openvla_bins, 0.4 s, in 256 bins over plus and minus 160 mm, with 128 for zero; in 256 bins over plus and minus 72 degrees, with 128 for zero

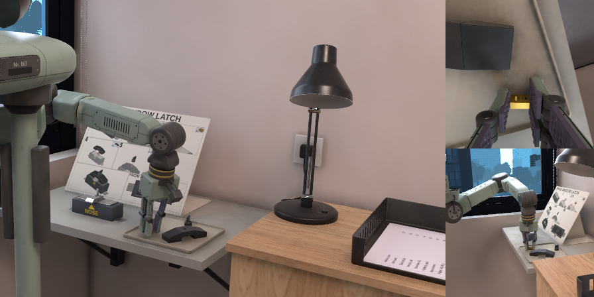R -180 198 1499, -20 91 37, -76 9 -64, 20. Camera 1347, 6 -98 -21

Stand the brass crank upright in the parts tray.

128 124 127 124 129 125 31
